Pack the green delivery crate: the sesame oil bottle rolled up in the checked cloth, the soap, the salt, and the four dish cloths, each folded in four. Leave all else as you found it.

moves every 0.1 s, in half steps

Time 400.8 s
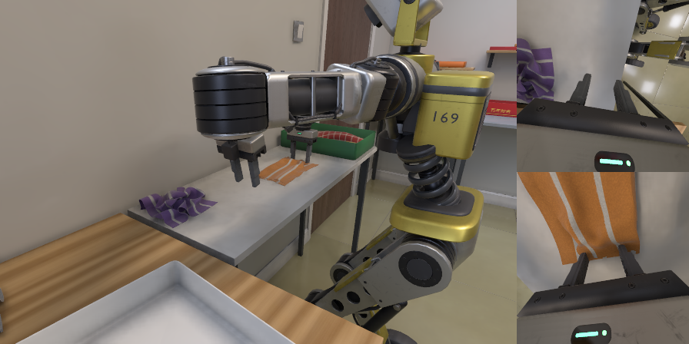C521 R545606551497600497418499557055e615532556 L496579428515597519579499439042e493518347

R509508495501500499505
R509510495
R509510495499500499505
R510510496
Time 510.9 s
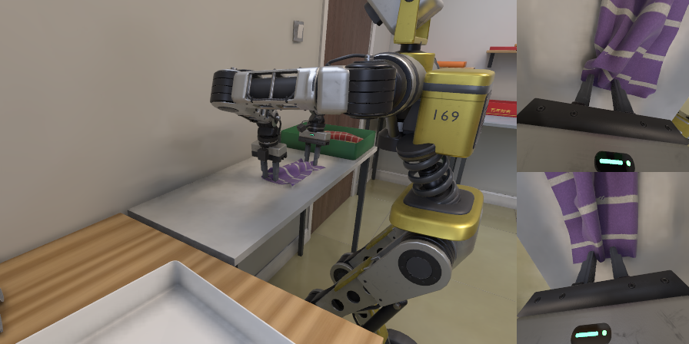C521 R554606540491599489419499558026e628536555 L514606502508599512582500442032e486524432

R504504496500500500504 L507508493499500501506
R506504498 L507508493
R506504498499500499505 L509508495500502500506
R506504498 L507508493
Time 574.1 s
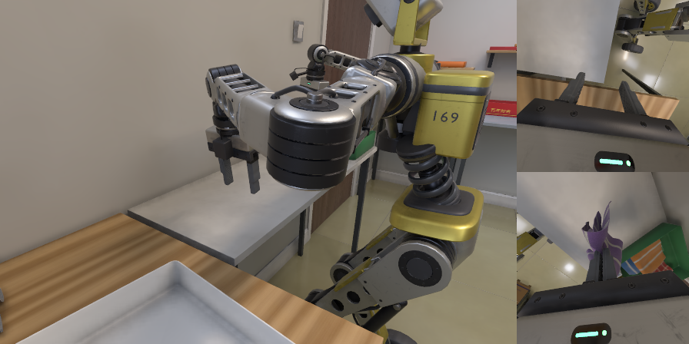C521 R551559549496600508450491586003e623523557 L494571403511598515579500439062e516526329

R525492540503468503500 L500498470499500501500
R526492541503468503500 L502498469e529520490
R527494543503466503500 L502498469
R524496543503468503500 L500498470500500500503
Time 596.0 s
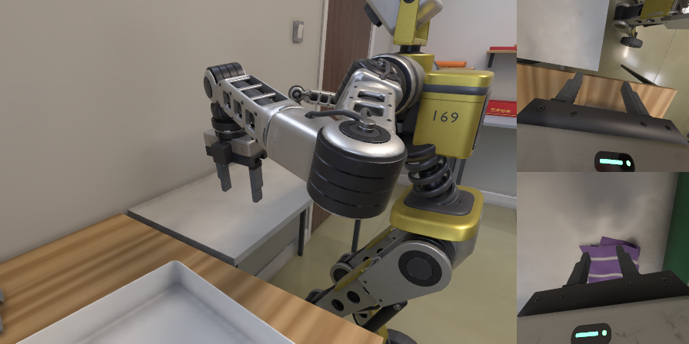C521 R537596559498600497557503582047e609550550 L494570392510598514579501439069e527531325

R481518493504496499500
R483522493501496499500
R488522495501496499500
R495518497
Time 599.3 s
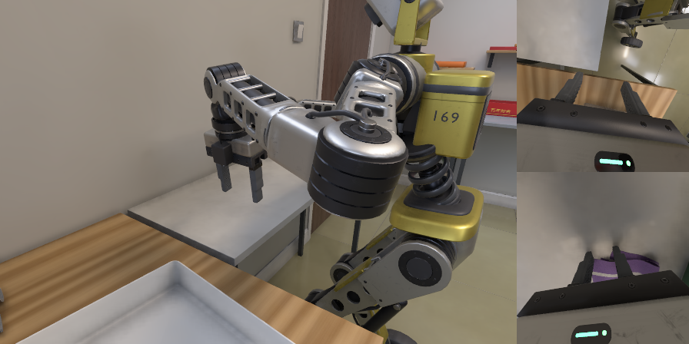C521 R532606556499600499554501584035e604554548 L494570392510598514579501439069e527531325

R498510494
R498510494500500500496
R498510494
R499510493500500500496
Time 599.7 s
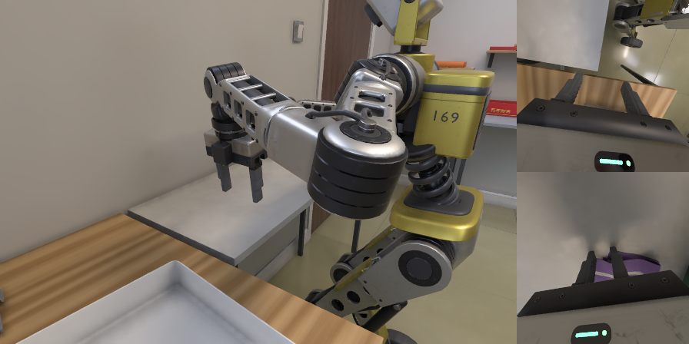C521 R531606556499600500554500584026e603554547 L494570392510598514579501439069e527531325

R498510491
R499512493500500500496
R496512493
R498512494499500499496
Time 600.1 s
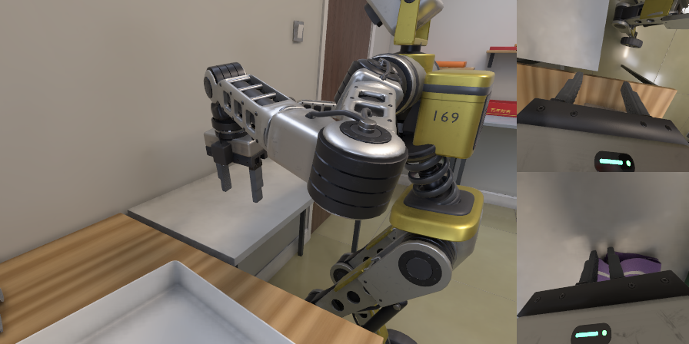C521 R531606555499600500554501584018e603554547 L494570392510598514579501439069e527531325

R498512491
R499512493501500499496
R499512493
R499512496
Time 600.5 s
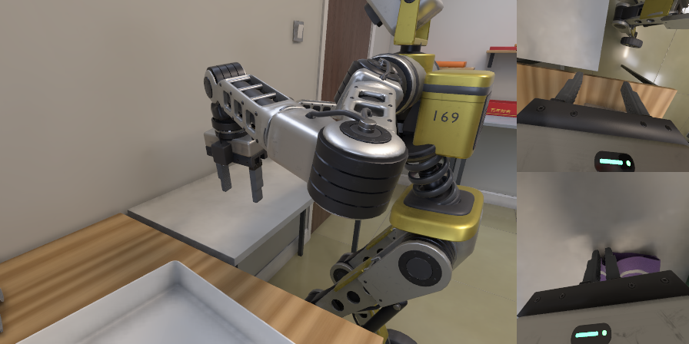C521 R530606554499600500554500584010e602554547 L494570392510598514579501439069e527531325

R499512496
hold
hold
R500512497500500500504
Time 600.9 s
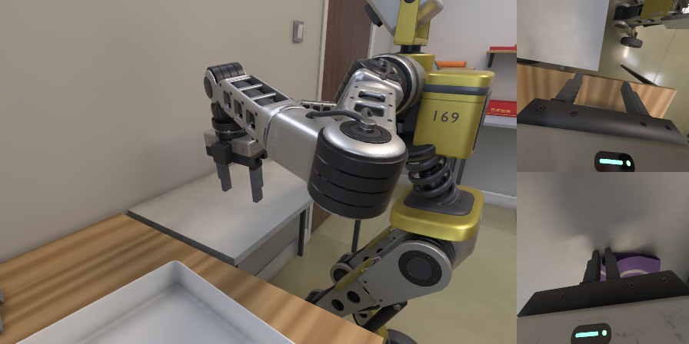C521 R530606553500600500554500584010e602554547 L494570392510598514579501439069e527531325

R500510497
R502508496
R498508491499496499496
R494508487499492499500
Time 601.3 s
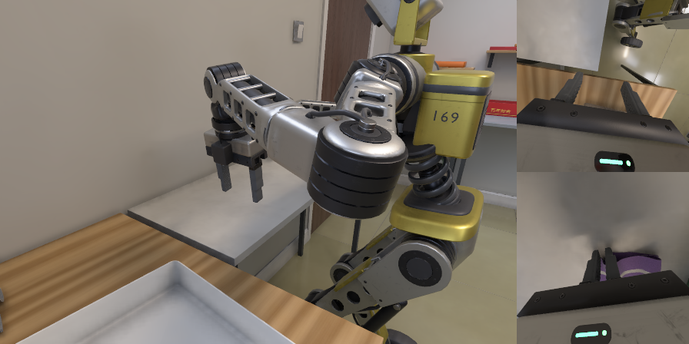C521 R529606552500600500552500585009e602554547 L494570392510598514579501439069e527531325

R491508484500490500500
R491508481500488500500
R491508481500488500500
R491508481500490500500
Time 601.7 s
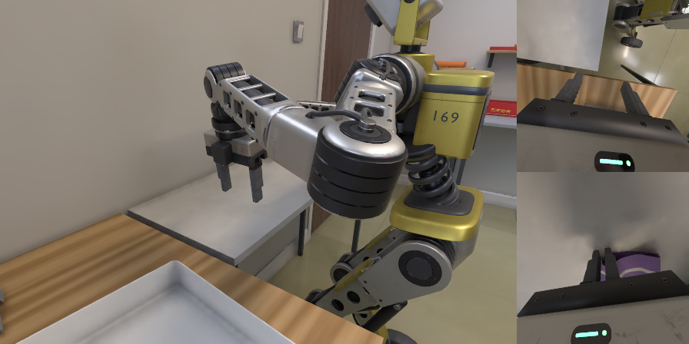C521 R527606549500600500545500589009e600554546 L494570392510598514579501439069e527531325

R491508481500490500500
R491508481500488500505
R488508481500488500500
R488508481499490499496
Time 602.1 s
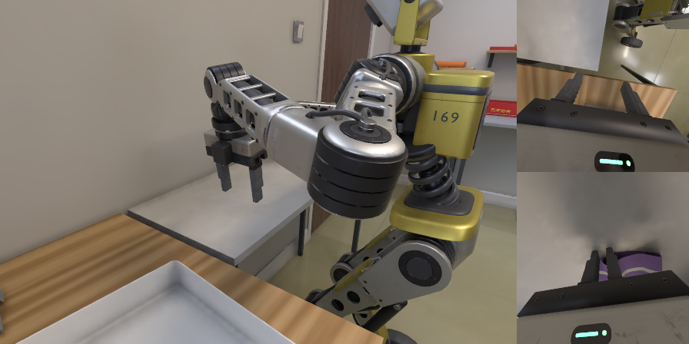C521 R525606546499600500538500592014e598555546 L494570392510598514579501439069e527531325

R491508481499490499500
R493508483500490500500
R491508481500488500500
R490508482500488500500
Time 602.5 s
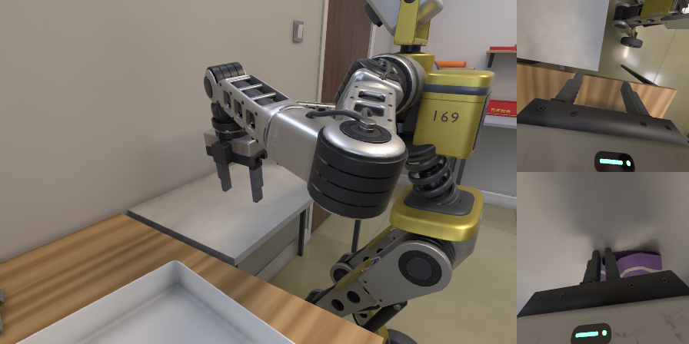C521 R523606542500600500531500595009e596555545 L494570392510598514579501439069e527531325

R490508482500490500500
R491508481500490500504
R491508481500488500500
R491508481500490500500
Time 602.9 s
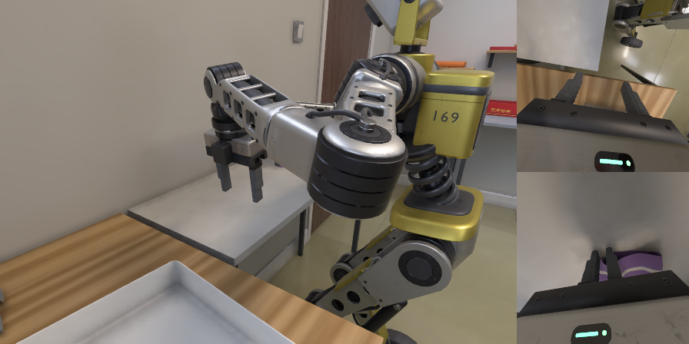C521 R522606540500600500524500597013e594555544 L494570392510598514579501439069e527531325

R494508487500494500497
hold
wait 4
R500500500
R500500500500500500504
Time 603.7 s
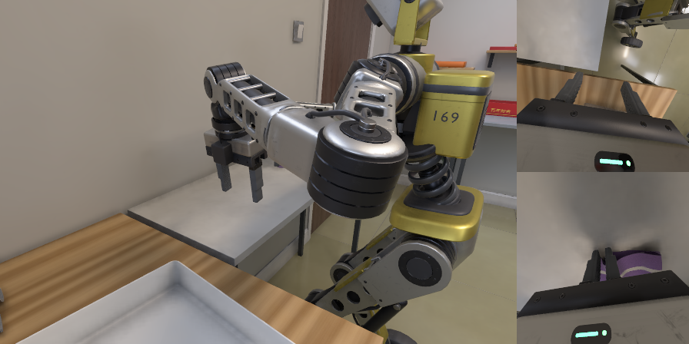C521 R521606538500600500522500598010e593555544 L494570392510598514579501439069e527531325

R500496500
R500490500500500500504
R499484501
R497482503499500499516
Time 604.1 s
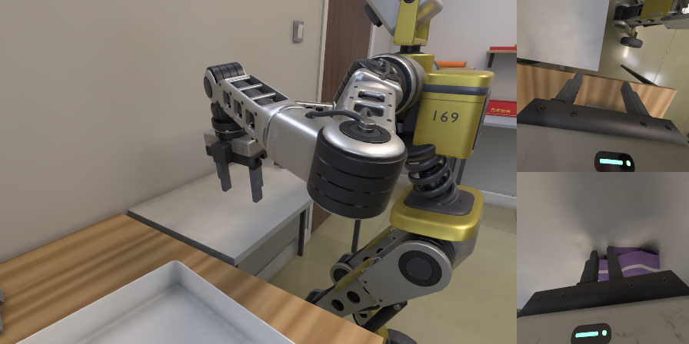C521 R521604538500600500522500598016e593554544 L494570392510598514579501439069e527531325

R497482505
R497482508500502500515
R499482514
R500482521500504500515
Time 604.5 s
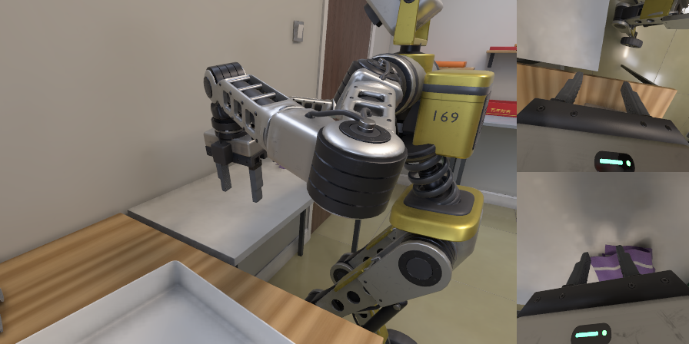C521 R520601540500600500523500597047e592552545 L494570392510598514579501439069e527531325

R500480527500504500500
R501480528500504500508
R500484524500504500500
R500490518500504500500
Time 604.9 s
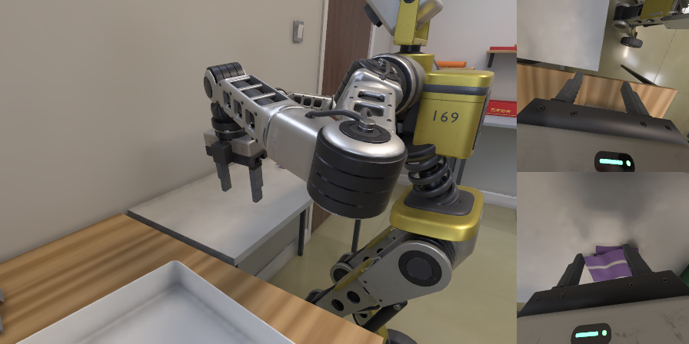C521 R520597545500600500526500597070e592550546 L494570392510598514579501439069e527531325

R501494510
hold
R500500500
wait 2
R507498502
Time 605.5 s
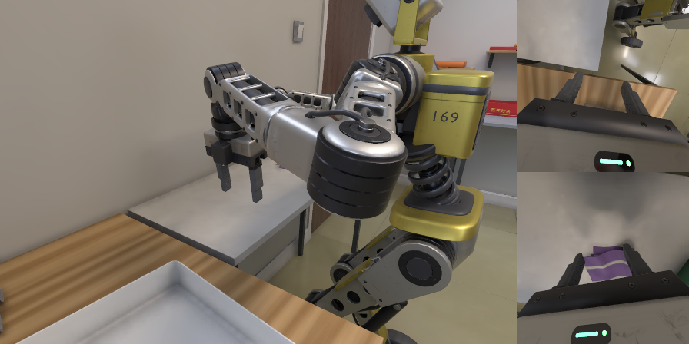C521 R520596547500600500527500596070e592549546 L494570392510598514579501439069e527531325

R514494504503500500497
R522492507504500499500
R529490509504500499500
R531490510507498499500
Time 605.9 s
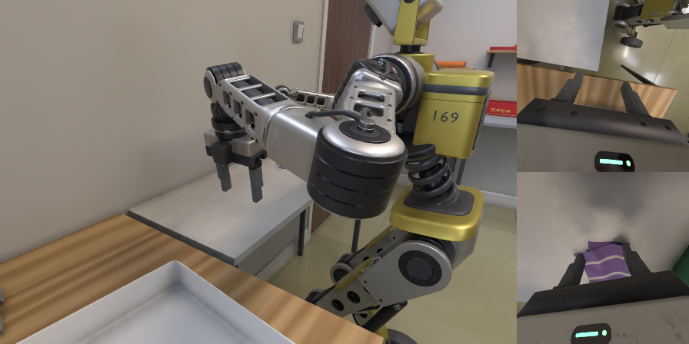C521 R525594548501600502527498596067e596549548 L494570392510598514579501439069e527531325

R532492512507498499497
R533496510506498498500
R533498510506498498500
R533500510509498498500
